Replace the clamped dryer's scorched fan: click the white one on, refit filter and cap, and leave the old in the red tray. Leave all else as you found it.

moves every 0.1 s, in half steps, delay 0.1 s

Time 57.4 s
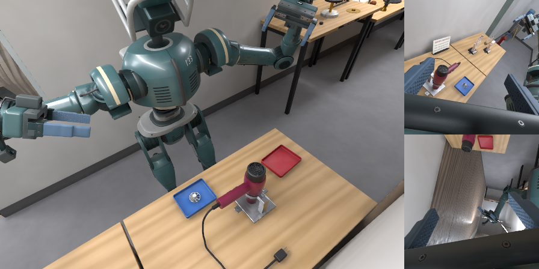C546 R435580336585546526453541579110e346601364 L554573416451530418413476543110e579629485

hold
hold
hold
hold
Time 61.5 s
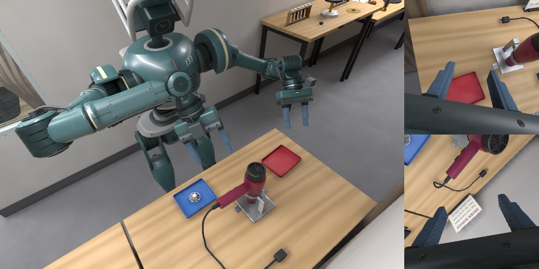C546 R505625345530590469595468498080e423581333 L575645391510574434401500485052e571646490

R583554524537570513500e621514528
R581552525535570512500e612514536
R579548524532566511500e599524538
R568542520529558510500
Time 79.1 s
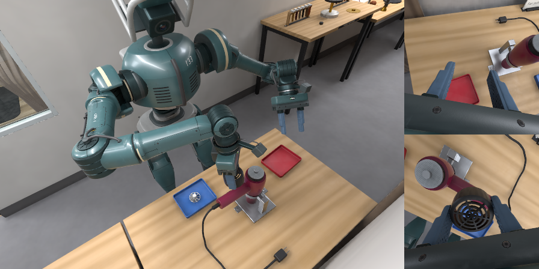C546 R509645338518598489473495404059e426599329 L566645383509575435401500486052e572648479

R416504448491522482500 L431498436503506501500
R416502448493522481500 L428498435503506501500
R415502446493522481500 L428498435503504501500
R415502446491522482500 L430498434504504500500
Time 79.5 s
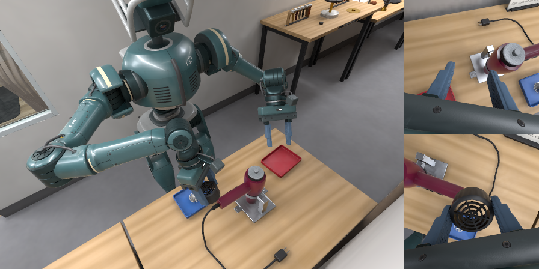C546 R493646328529594481458494409059e406601327 L553645370506577436400500490052e571650463

R415502446491522482500 L431498436504506498500e470502408
R417500445491522482500 L436498442502506499500e467502420
R416500448491522482500 L444498450501504502500
R416502448491522482500 L459498462501502502500
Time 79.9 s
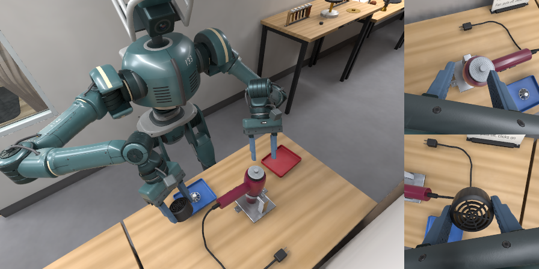C546 R472646315538587468441496419059e376606336 L537644355504578438400500494052e564650439

R415500446491522482500 L473498473
R422500449492520484500 L487500487500502500500
R431500456493518486500
R448500467495512489500
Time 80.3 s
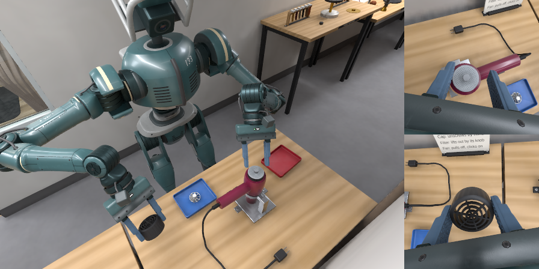C546 R455646304543579457429500430059e359608348 L533644352503579438400500495052e562650435

R465500479496508493500
R483500488498506496500
R496500496499502498500
R500500500
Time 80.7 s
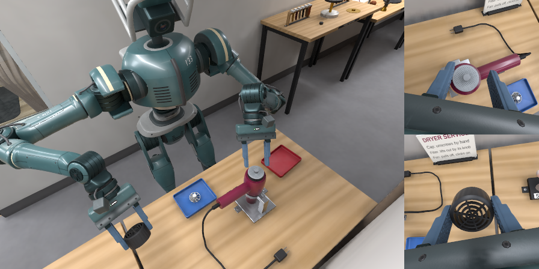C546 R450646301544577453426501432059e355608352 L533644352503579438400500495052e562650435

hold
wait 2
L503510501500500500478
L504522503
L504528503
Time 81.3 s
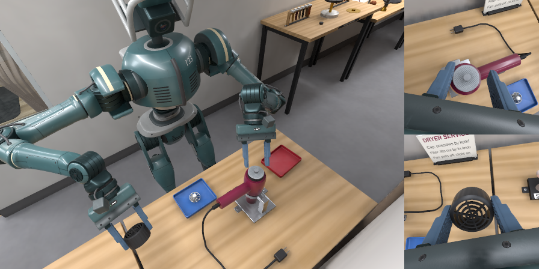C546 R450646301544577453426501432059e355608352 L533646352503579438400500495043e562651436

L503530501
L500530500
L500522500
L501512502
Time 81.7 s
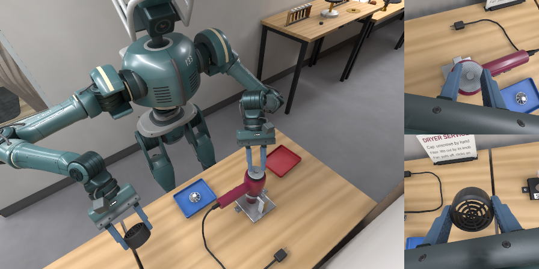C546 R450646301544577453426501432059e355608352 L534652352503579438400500495030e562654440

hold
L500500500
L500500500500500500470
hold
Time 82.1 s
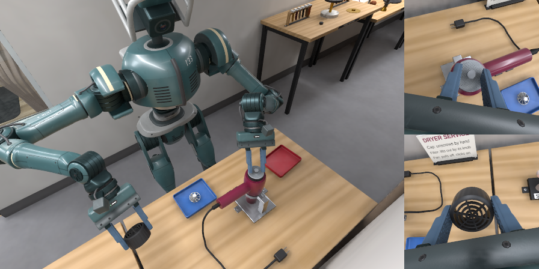C546 R450646301544577453426501432059e355608352 L534653352503579438400500495029e562654440

hold
hold
hold
hold
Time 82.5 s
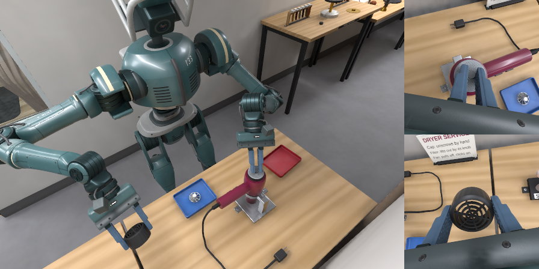C546 R450646301544577453426501432059e355608352 L534653352503579438400500495013e562654440

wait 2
L500482500
L501464502
L501456520500502500500
L502468544503506501500
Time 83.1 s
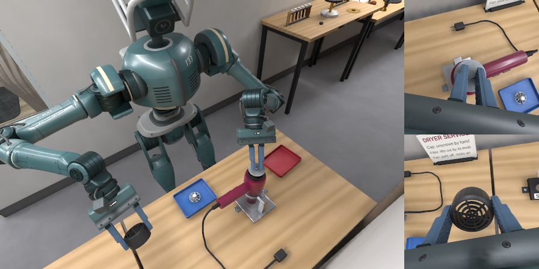C546 R450646301544577453426501432059e355608352 L534647354503579438400500496013e563651438

L505484569504514500500
L504500589506522499500e524508566
L503516601506526499500e521514588
L503530601507526501500
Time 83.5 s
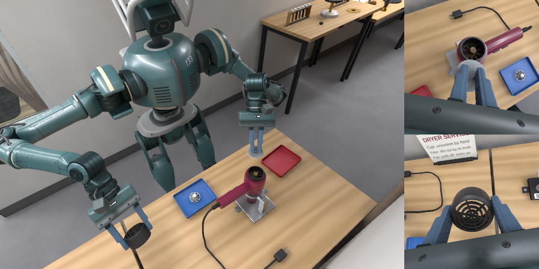C546 R450646301544577453426501432059e355608352 L535646372494581441401501510013e568652452

L502556586505522502500
L500580564503518501500
L501596542498514501500
L500604522496510500500
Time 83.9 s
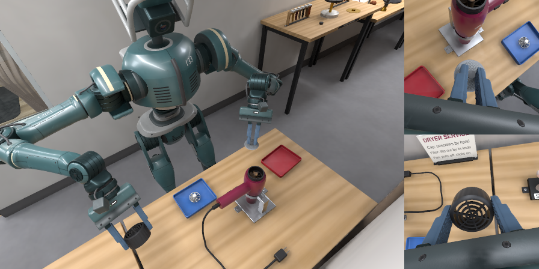C546 R450646301544577453426501432059e355608352 L535663387486582444403500524013e567655478

L498606510494508501500
L497602504495506503500
L499594503496506502500
L500580500497504499500
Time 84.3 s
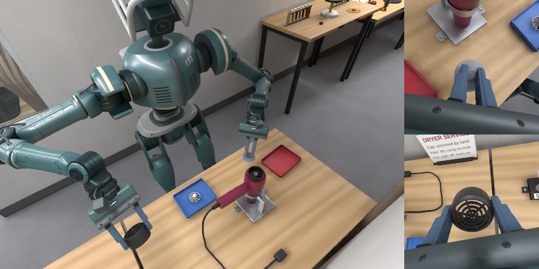C546 R450646301544577453426501432059e355608352 L535685388481579442405500530013e561659492

L500560500497502499500
L498542501498502501500
L500534500
L500530500
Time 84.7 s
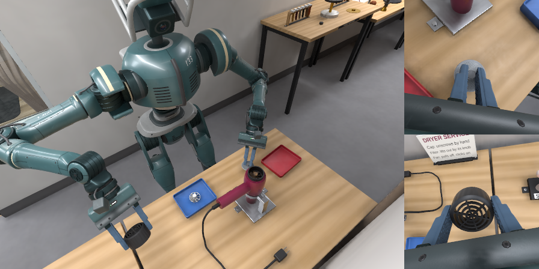C546 R450646301544577453426501432059e355608352 L535696388481579441405500532013e558661494

L500516500
hold
L500500500
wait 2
L500502500
L500506500
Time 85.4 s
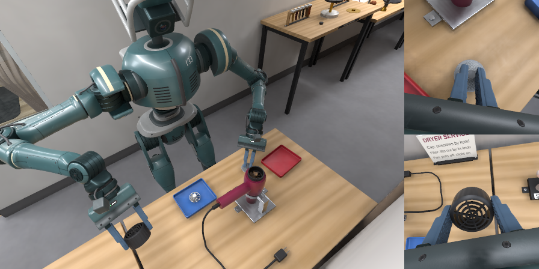C546 R450646301544577453426501432059e355608352 L535698388481579441405500531013e557661495

hold
hold
L500502500
L500500500500500500518
hold
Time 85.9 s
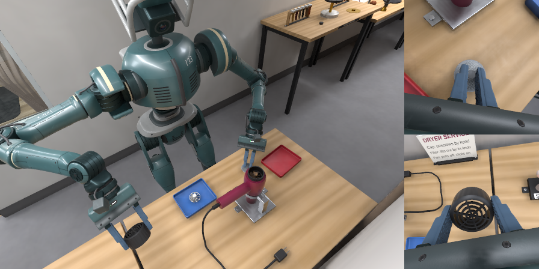C546 R450646301544577453426501432059e355608352 L535699388481579441405500531014e557661495

L500498500
hold
L500496500
L500482500
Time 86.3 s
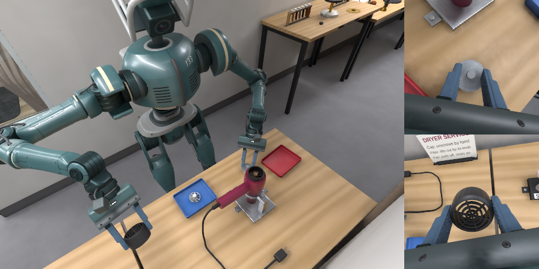C546 R450646301544577453426501432059e355608352 L535698388481579441405500531031e557661495

L500464500503500501488
L501444502506496499500
L503426501511492499500
L503412501518486500500
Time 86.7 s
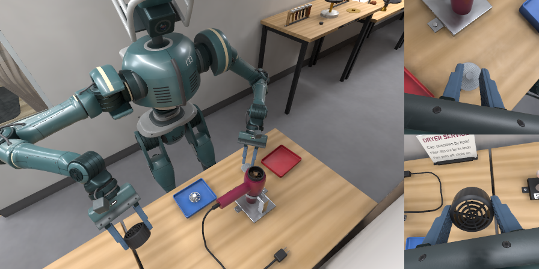C546 R450646301544577453426501432059e355608352 L535691388482580443405500530021e559660493

L503404501524482499500
L503402496526480498500
L502406490526480498500e529474379
L500412482529480499500e538442374
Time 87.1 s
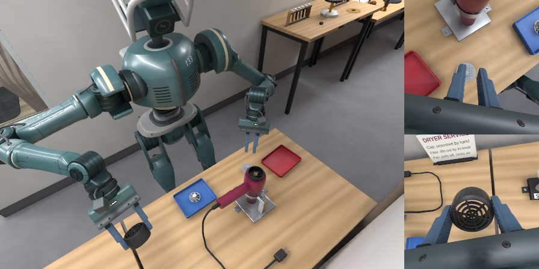C546 R450646301544577453426501432059e355608352 L535667388490589456401496515019e567656468

L500424473530478498500e542414381
L501438457530478498500e529406387
L499450440529478499500e512406394
L497472421526478498500e498410401
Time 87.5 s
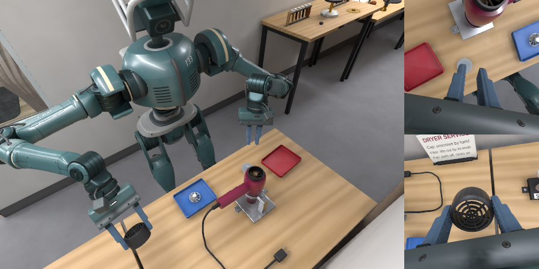C546 R450646301544577453426501432059e355608352 L535652381496597476400495497019e573637443

L495492409523480497500e486414409
L496504411521482498500e475424417
L496508419520484499500e469432428
L496506437513488498500e472446447
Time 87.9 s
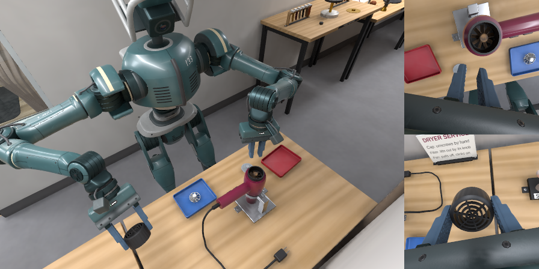C546 R450646301544577453426501432059e355608352 L534650364499600493401498483019e570623428

L498504456506492499500e478462464
L500504478e489480483
Le498494496
L500500500
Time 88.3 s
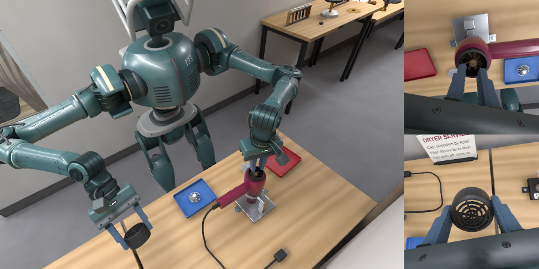C546 R450646301544577453426501432059e355608352 L534651354500600500403500476019e565614420

hold
L500502500500500500500
L498512496
L498522496e499500498
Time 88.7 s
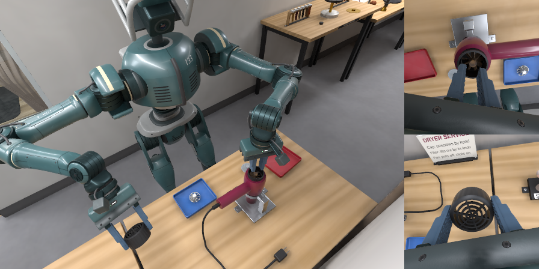C546 R450646301544577453426501432059e355608352 L534651354500600500403500476019e565614420

L498528496e504490503
L502528499
L500526500
L500524500
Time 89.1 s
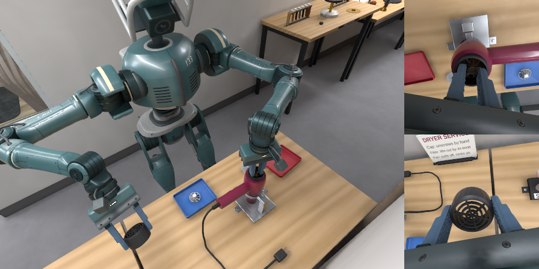C546 R450646301544577453426501432059e355608352 L533656353500600500403500477019e566614420

L500514500
hold
hold
L500500500500500500482
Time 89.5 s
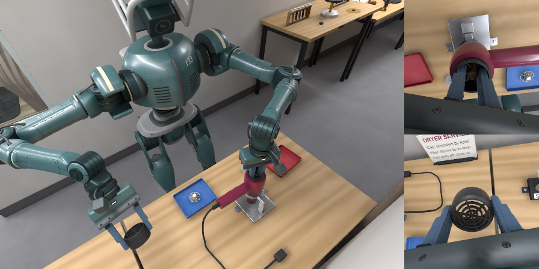C546 R450646301544577453426501432059e355608352 L534660353500600500403500477019e566615420

hold
L500500500
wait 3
L500484500
L500468500
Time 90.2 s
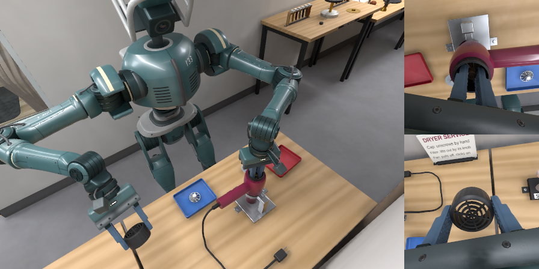C546 R450646301544577453426501432059e355608352 L533660353500600500403500477013e566615420

L501446502
L505444506
L520460517500496500500
Re499500498 L533472535500492500500e529468537
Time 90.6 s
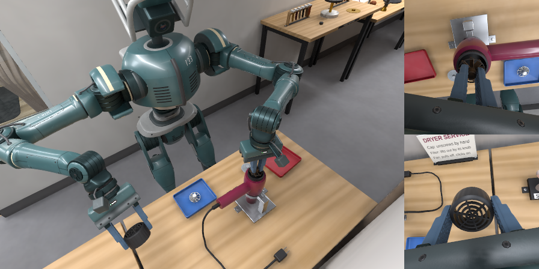C546 R450646301544577453426501432059e355608352 L534650354500600500403500476013e567610421

L550486556500482500500e543476559
L561496570501474502500e543494575
L568506576503472501500
L570506579502472499500
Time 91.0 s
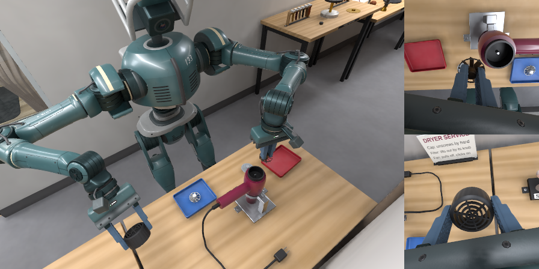C546 R450646301544577453426501432059e355609352 L546647367500600499408499462013e577608437

L571508581500472500500
L570518579500470500500
L565532573502466499500
L559548565502468499500
